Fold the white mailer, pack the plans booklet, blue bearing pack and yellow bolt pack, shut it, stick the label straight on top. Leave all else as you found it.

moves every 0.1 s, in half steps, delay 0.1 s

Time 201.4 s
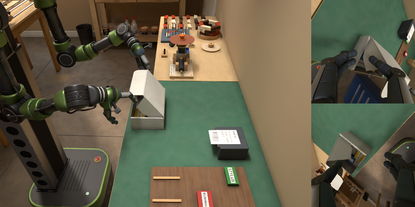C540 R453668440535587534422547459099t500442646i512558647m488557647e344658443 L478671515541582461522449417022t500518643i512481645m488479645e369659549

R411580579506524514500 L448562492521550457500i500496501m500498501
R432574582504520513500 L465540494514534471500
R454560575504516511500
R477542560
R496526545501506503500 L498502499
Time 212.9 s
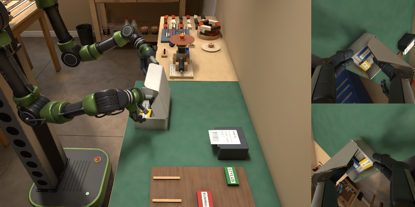C540 R481670442534587536432550446044t500469645i512530647m488530647e371658434 L488669511529587460559450436046t500532646i512469646m488470646e379658548

R509498549 L496502458
R504502545499500497500 L493506461499498497500
R497508537499502493500 L489510468498498495500
R489516526499506488500 L484516479499496488500
R480524517498508481500 L479524487497492483500
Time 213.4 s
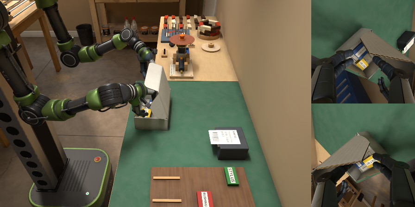C540 R483671450537586536433551447044t500469645i512530647m488530647e369658436 L487670504532586460558449437045t500531646i512469646m488470646e377658547

R476532508498510477500 L475532496497490479500
R476536504499510475500 L475536501497490474500
R480536499499510479500 L480532504497490479500
R488532496498506486500 L489520504498494486500
R494526495499504493500 L496504509t500508500i500492500m500492500
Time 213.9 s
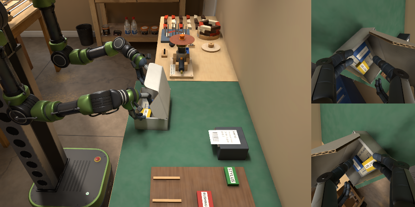C540 R479678450552579532438560450044t500469645i512530647m488530647e356659439 L483676504547579461554439442045t500531646i512469646m488470646e364659549

R498522495 L498484521t500512500i500489500m500488500
R498518495 L491464522504500502500
L474442512510504507500i500494500
Rm500506502 L459426493517506511500
Rm500508502 L447414476521510513500
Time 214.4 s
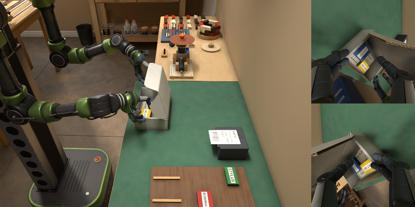C540 R479680450552579531438561451041t500469645i512530647m488524645e355659439 L480669506544582463554443438067t500543646i512459646m488459646e365659549

Rm500510503 L442414464521510515500
Rm500512503 L441420457520508514500
Rm500513503 L446440446516506513500
Rm500515503 L454466430512504508500
Rm500516503 L461492416506504505500
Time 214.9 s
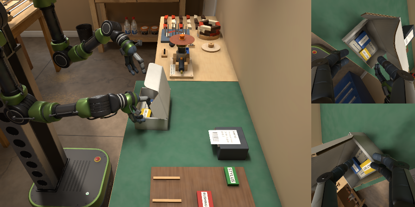C540 R479680450552579532438561451041t500469645i512530647m488524645e355659439 L469655497535589472555456429068t500543646i512459646m488458646e370659547

Rm500517503 L467510405
Rm500518504 L477514417
Rm500519504 L485512445
Rm500520504 L493506474500500500500
Rm500521503
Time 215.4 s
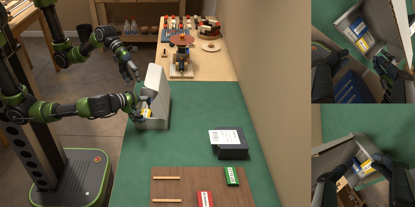C540 R479679450552579532438561451042t500469645i512530647m488525646e355659439 L465657483534590473555458428068t500543646i512459646m488458646e371659545

Rm500522503
Rm500523503
R498510499 L501500507t500496500i500504500m500504500
R492500494m500524502 L507504544496502507500t500489500i500511500m500511500
R483488485m500525502 L517510587492504512500t500492499i500506500m500506500
R470476470499498506500m500525501 L522514621489506517500t500498500i500502500m500502500
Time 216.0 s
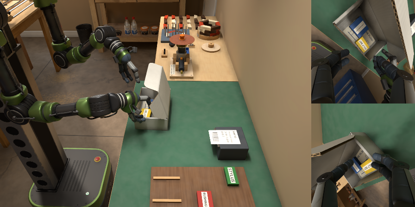C540 R478678449552579532438561451044t500469645i512530647m488530647e355659439 L466658488531591472556458428053t500536646i512465647m488465646e371659546

R461470454500494513500m500523501 L526516636487508518500t500497500i500502500m500502500
R455464437503492521500m500502500 L530518638489508517500t500486497i500511498m500511498
R457464425502490528500m500486499 L535520631489508517500t500497500i500503500m500503500
R470468416502490532500m500482498 L546522619490506515500t500493498i500506499m500506499
R488470411503490535500m500487498 L556524608491506513500t500504501i500498501m500498501
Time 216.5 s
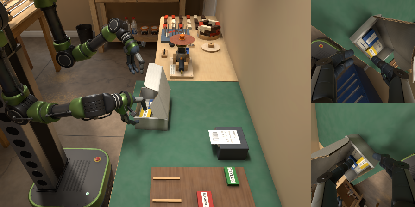C540 R471673439541584535433554449050t500469645i512530647m488540648e359659438 L471662512520591463557459429041t500528645i512471646m488471646e376659548

R510470413504492533500m500493499 L566526596494504513500t500503501m500499501
R532470422504492529500 L572524585496504509500
R555472443501494521500 L581516563496502507500
R572472464500496513500 L587506541497502505500
R584472484 L596492514
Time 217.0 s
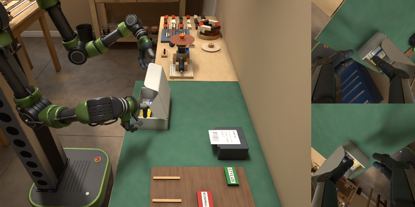C540 R477667423522590538427541446045t500469645i512530647m488531646e380656427 L487666529511590458558460429045t500531646i512470647m488469647e391655553

R588474499 L597482493
R582478514 L590476471
R572482531 L578478456
R556486548 L557482439
R545490563 L538486425
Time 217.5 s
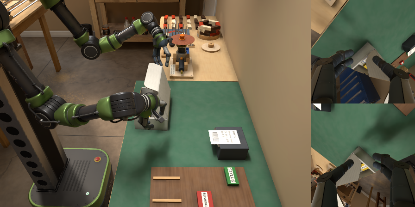C540 R492664425520590538426539445045t500469645i512530647m488531646e394651424 L504664526510590458558461429045t500531646i512470647m488469647e408649553

R536492572 L524490416
R531494572 L515494416
R522496554 L509494437
L504496464
hold
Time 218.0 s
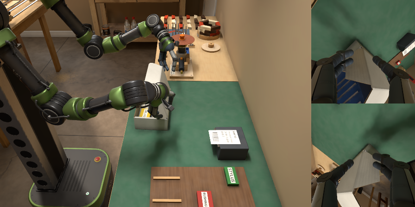C540 R500663438520590538426539445045t500469645i512530647m488531646e397650428 L509662510510590458558460429045t500531646i512470647m488469647e411647548

hold
hold
hold
hold
R492498512 L490502493499500502500
R489498521499498502500 L485502486500502504500
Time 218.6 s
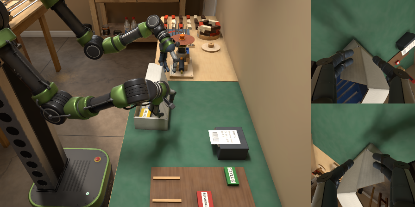C540 R500663439520590538426540445045t500469645i512530647m488531646e397650428 L509662510510590458558460429045t500531646i512470647m488469647e411647547

R492496530500494509500 L485500477502504510500
R497494532502492514500 L491496473504508515500
R499496533504492515500 L491496469502506514500
R496498534 L488498470
R490500533 L480500472
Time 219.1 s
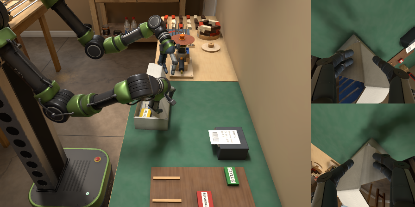C540 R499662445512591540426535443045t500469645i512530647m488531647e400648429 L507662504502591459559466426046t500531646i512470647m488468647e413646546

R484500532500500500500 L475500474498500499500
R479504528498502495500 L470504479499498493500
R476508521498504490500 L470510485497494487500m500503500
R472512515499508484500m500496500 L468516493497492483500m500504499
R466518510498510481500m500496500 L465520498496490480500m500505499
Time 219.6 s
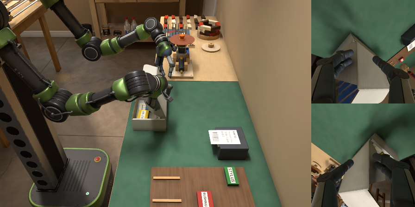C540 R495663450516591538426537443046t500469645i512530647m488533647e394651432 L502663501507591459558463428047t500531646i512470647m488466647e407649545

R465522507498510477500m500495500 L463522502497490479500
R463524506498510477500 L461526503496490478500m500504500
R464526504498512477500m500495499 L463528502496488478500
R467528504498512477500 L465530503496488478500
R470530503496512476500 L470532503496488476500m500499501
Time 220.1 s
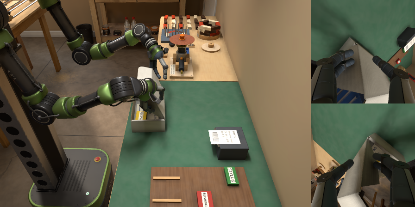C540 R489668450532588535429547448044t500469645i512530647m488530646e378657435 L496668502523588458556453432043t500531646i512470647m488473645e392655546

R472532502496510476500m500497500 L471534504496490476500
R475532501496510476500 L476534504496490478500m500498501
R478532500498510477500 L478534504496490478500m500497501
R481534502497510479500 L479534503496490480500
R481538502498510481500t500502500m500499500 L479534501496490480500m500495502
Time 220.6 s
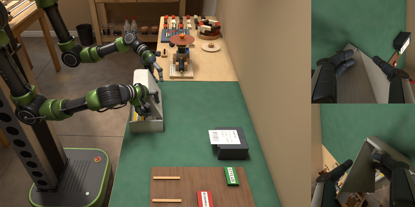C540 R486672450548582532434558452046t500466645i512530647m488529646e364659437 L493673503540582459552443437042t500532646i512470647m488475645e378658547

R486536502 L484528496m500493503
R487536503497504492500t500504500 L489522495m500490504
Rt500504500i500498500m500498500 Lm500488504
Rt500507499i500495499m500496499 Lm500485504
Lm500483504
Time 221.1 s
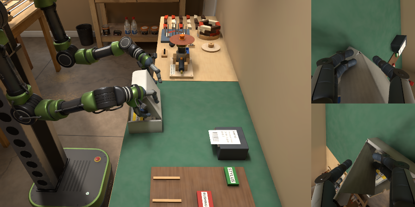C540 R485673450552580530435560453046t500466645i512528646m488529646e362659438 L492676504546579459551439439041t500532646i512470647m488477645e373659548

Lm500482503
R493526505499496497500t500502500i500501500m500498500 L494502490498498504500t500506500i500494500m500474502
R496512504500490500500t500499501i500503501m500500501 L496492491500496509500m500471502
R500496504500484504500t500497501i500504501m500502501 L497480492500492513500m500471501
R505480503501480507500t500497501i500505501m500503500 L504466496500490513500m500483499
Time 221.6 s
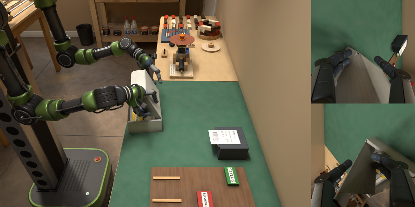C540 R484673450548582532435558450048t500464645i512528647m488530647e364659437 L491675503544581460554441440061t500537646i512465647m488452648e374659547

R508466502500478509500t500496500i500505500m500504499 L508460502500490513500m500504499
R510456503501478512500 L507460504499490515500m500514500
R510456503502480514500t500499500 L504460502500494518500m500518500
R513462500500484518500t500502500 L501464498499500520500m500511500
R515468496501486521500 L501466494501506521500
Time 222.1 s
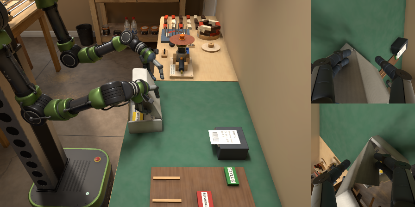C540 R486666451536585538438552442056t500461645i512533647m488536646e376657435 L492668503536585462563448443057t500537646i512464647m488462647e380658546

R518472496500488522500m500497500 L501468494500508522500m500501500
R518476496500490522500 L503472490500510522500
R518482496500492522500m500496500 L504476488500510522500
R517486497499492520500 L503482486499510520500
R517490497499492520500m500496500 L503484481499508520500
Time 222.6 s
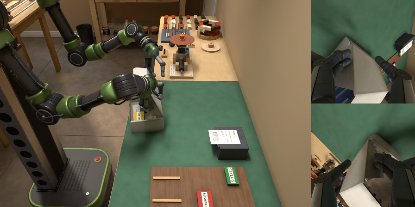C540 R490662450520589540435543437055t500463645i512533647m488536647e389653432 L493663501521589460566457439057t500537646i512464647m488463647e391655545

R517492497500492518500m500496500 L504486479500508518500
R517492497500492518500m500495500 L503488477500508518500m500502499
R514494498499494515500m500494499 L503490481501508516500m500503499
L502494487499504511500m500504499
R502498501500498504500m500494499 L499496493m500504500
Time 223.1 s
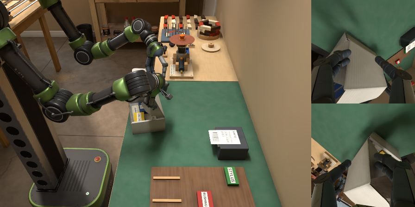C540 R493661449507591540434535433054t500463645i512533647m488535647e399649430 L494661497508591460567465435058t500537646i512464647m488460646e400652543

Rm500494499 Lm500506500
Lm500507500
R497498501 Lm500508499
Rm500494499 Lm500508499
Lm500509499
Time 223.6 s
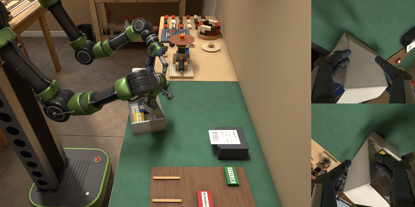C540 R493661449507591541434535433054t500463645i512533647m488534646e399649430 L494661497507591460567466435058t500537646i512464647m488461647e400652543

hold
Lm500509499
hold
hold
Rm500494500 Lm500508499
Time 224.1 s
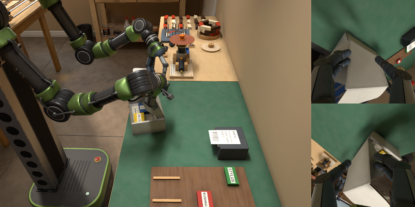C540 R494661449507591541434535433054t500463645i512533647m488534646e399649430 L494661497507591460567466435057t500537646i512464647m488463647e400652543

R500498500 L499498502m500508499
R508496488 L502496514
R517496475t500503500m500497500 L504494531t500497500i500503500m500504500
R521494459t500504500i500497500 L502494550501500498500t500494499i500504500m500504500
R520496447497498496500t500507499i500494499m500496499 L494496562502500496500t500492499i500506500m500502500
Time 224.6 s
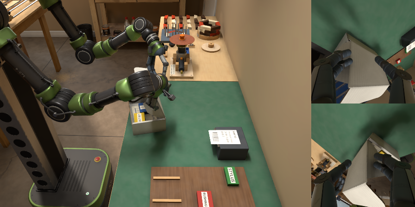C540 R496660445507591541434535433049t500465645i512532647m488531647e402647429 L495660502508591460567465435050t500534645i512466647m488468646e401652544

R504498428496496491500t500501500i500500499m500501500 L470498574504504491500t500492498i500507499m500504499
R487500411492492485500t500502500i500499500m500499500 L447500583506504487500t500502500i500499500m500499500
R470502398489490477500m500501501 L430500590510506485500t500504501i500498500
R459504399486486470500 L422502589512508481500t500502502i500499501m500499501
R447512413480480459500 L419506578518512473500t500500501
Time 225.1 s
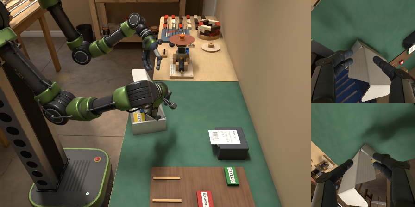C540 R494661429515592536442538428045t500468645i512531647m488531647e400648423 L486660517514592464562463431048t500533645i512468646m488468646e390656549

R437520433475474447500 L416514561523516462500
R429526454470470436500 L413522539532522449500i500501500
R423528466466466429500m500499499 L411528521538526438500t500499500
R422528481465464427500t500503500i500497500m500496499 L411528503541528431500t500495499i500504499m500503499
R423526493463464426500t500502501i500499500m500498500 L415526491543530428500t500499500i500501500m500501500
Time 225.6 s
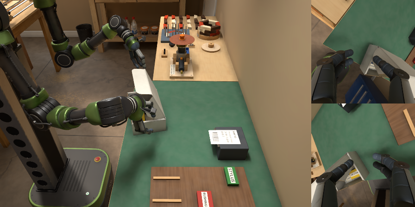C540 R482666418547585525476540411044t500469645i512530647m488530646e379656426 L469665525542588479538462416045t500531646i512470647m488469647e361659548

R429524507464464424500t500504499i500496499m500496499 L421524479544530426500t500496499i500504499m500504499
R436520517464464424500t500500501i500501500m500501500 L430524470544530426500t500501500i500500501m500501500
R451516531465464427500t500499500i500501500m500501500 L449520463544530426500i500499500
R471512546468466430500i500501501 L472516462544528426500i500499500
R494508562468468435500 L506508461543528428500
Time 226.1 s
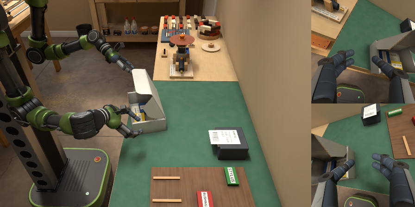C540 R471669421579557523515519403042t500470646i512529646m488529646e359659437 L458669519578562490503480402042t500530645i512471647m488472646e330652553

R510506570471470441500 L531502460539526435500
R513504555479480458500 L535498470528520453500
R508502533489488477500 L522498482516512472500
hold
hold
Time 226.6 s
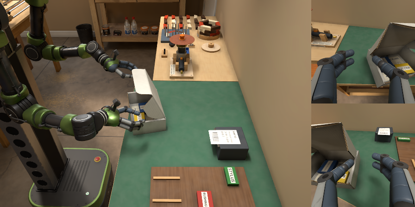C540 R473670431588538528530500405042t500470645i512529647m488529646e354659440 L463668514592537488488500401042t500530645i512471646m488472646e330652556

hold
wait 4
R498498499 L499500502
hold
hold
hold
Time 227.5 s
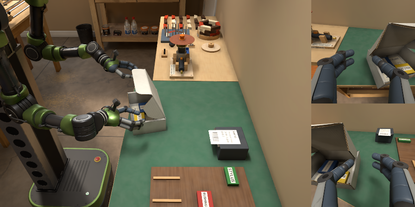C540 R472670431588538529531500405042t500470645i512529647m488529646e354659440 L463668514592537488487500401042t500530645i512471646m488472646e330652556

R500504518500498496500 L508504488499518497500t500496500i500504500m500503500
R501508534502496492500t500504500i500496499m500496500 L519504476498532495500t500497500i500502500m500502500
R511506546t500503499m500498500 L532498467499532493500t500490498i500508499m500507499
R525496544503498495500t500509498i500492498m500494499 L540488464498522495500t500495500i500505500m500504500
R537486538t500505500i500495500m500496500 L541484467m500504500
